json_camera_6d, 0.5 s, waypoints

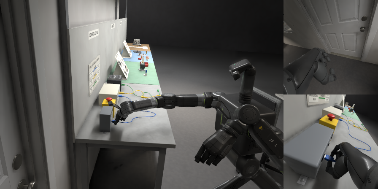R -178 192 1393, -41 83 38, 3 -41 91, 4, tips 19 33 107, 19 59 109, 7 45 63, -10 43 56, -22 42 51. L 214 234 741, -31 81 50, 72 -15 68, 14, tips 17 -26 106, 17 -68 108, 6 -43 74, -10 -40 66, -22 -39 59. Base. Camera 1590, 7 -93 -36
{"right": {"position": [-0.178, 0.192, 1.393], "rotation": [-0.909, -0.392, -0.140, 0.034, -0.406, 0.913], "gripper": 0.004, "thumb": [0.019, 0.033, 0.107], "index": [0.019, 0.059, 0.109], "middle": [0.007, 0.045, 0.063], "ring": [-0.010, 0.043, 0.056], "little": [-0.022, 0.042, 0.051]}, "left": {"position": [0.214, 0.234, 0.741], "rotation": [-0.624, -0.571, 0.533, 0.718, -0.149, 0.680], "gripper": 0.014, "thumb": [0.017, -0.026, 0.106], "index": [0.017, -0.068, 0.108], "middle": [0.006, -0.043, 0.074], "ring": [-0.010, -0.040, 0.066], "little": [-0.022, -0.039, 0.059]}, "base": [0.000, 0.000, 0.000]}

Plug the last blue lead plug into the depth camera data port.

{"right": {"position": [-0.179, 0.191, 1.393], "rotation": [-0.906, -0.400, -0.137, 0.041, -0.405, 0.913], "gripper": 0.007, "thumb": [0.019, 0.031, 0.107], "index": [0.019, 0.061, 0.109], "middle": [0.007, 0.044, 0.063], "ring": [-0.010, 0.043, 0.056], "little": [-0.021, 0.041, 0.052]}, "left": {"position": [0.213, 0.234, 0.742], "rotation": [-0.632, -0.571, 0.525, 0.710, -0.153, 0.688], "gripper": 0.014, "thumb": [0.017, -0.026, 0.106], "index": [0.017, -0.068, 0.108], "middle": [0.006, -0.043, 0.074], "ring": [-0.010, -0.040, 0.066], "little": [-0.022, -0.039, 0.059]}, "base": [0.000, 0.000, 0.000]}
